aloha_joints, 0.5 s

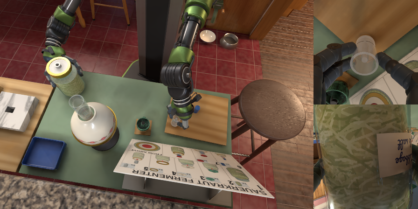R joints 27 -10 60 109 -45 126, 439 -176 842, 49 80 -34, -85 52 1, 100, tips 0 -58 145, 12 59 147, -12 59 147. L joints 10 -15 94 -35 -54 -118, 382 322 840, 0 -1 -100, 55 84 0, 25, tips 0 21 145, 12 -21 146, -12 -20 146. Torso joints 799. Base. Camera 661 332 1534, -39 -14 -91, -46 89 6
[0.167, -0.268, 1.636, -0.613, -0.944, -2.057, 0.20, 0.000, 0.021, 0.145, 0.012, -0.021, 0.146, -0.012, -0.020, 0.146, 0.475, -0.174, 1.056, 1.908, -0.792, 2.201, 0.79, 0.000, -0.058, 0.145, 0.012, 0.059, 0.147, -0.012, 0.059, 0.147, 0.799, 0.000, 0.000, 0.000]

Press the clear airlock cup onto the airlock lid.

[0.165, -0.275, 1.676, -0.601, -0.972, -2.078, 0.07, 0.000, 0.003, 0.138, 0.012, -0.007, 0.141, -0.012, -0.004, 0.141, 0.473, -0.173, 1.056, 1.909, -0.792, 2.201, 0.68, 0.000, -0.024, 0.144, 0.012, 0.031, 0.147, -0.012, 0.030, 0.147, 0.799, 0.000, 0.000, 0.000]
